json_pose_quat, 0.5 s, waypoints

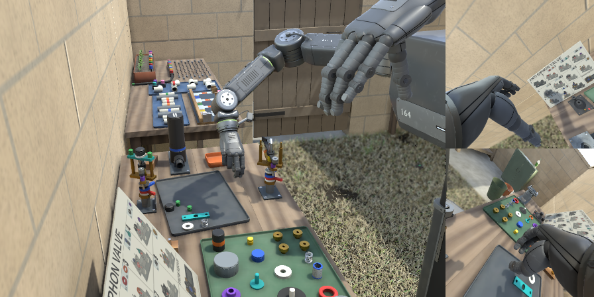R 487 -290 985, 3 0 -100, 6 100 0, 22, tips 12 22 105, 20 57 105, 5 57 105, -8 33 56, -18 32 50. L 542 339 1389, 0 0 -100, -100 0 0, 81, tips 13 10 103, 18 -89 104, 3 -90 105, -11 -90 102, -24 -88 86. Base. Camera 814 705 1522, -25 -88 -40, -96 29 -3
{"right": {"position": [0.487, -0.290, 0.985], "rotation": [0.014, 0.030, 0.999, -0.001], "gripper": 0.022, "thumb": [0.012, 0.022, 0.105], "index": [0.020, 0.057, 0.105], "middle": [0.005, 0.057, 0.105], "ring": [-0.008, 0.033, 0.056], "little": [-0.018, 0.032, 0.050]}, "left": {"position": [0.542, 0.339, 1.389], "rotation": [0.001, 0.707, -0.707, -0.001], "gripper": 0.081, "thumb": [0.013, 0.010, 0.103], "index": [0.018, -0.089, 0.104], "middle": [0.003, -0.090, 0.105], "ring": [-0.011, -0.090, 0.102], "little": [-0.024, -0.088, 0.086]}, "base": [0.000, 0.000, 0.000]}

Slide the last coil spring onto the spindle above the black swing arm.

{"right": {"position": [0.527, -0.279, 0.959], "rotation": [0.008, 0.371, 0.929, -0.005], "middle": [0.005, 0.057, 0.104], "little": [-0.018, 0.032, 0.049]}, "left": {"rotation": [0.000, 0.707, -0.707, -0.001]}, "base": [0.000, 0.001, 0.000]}
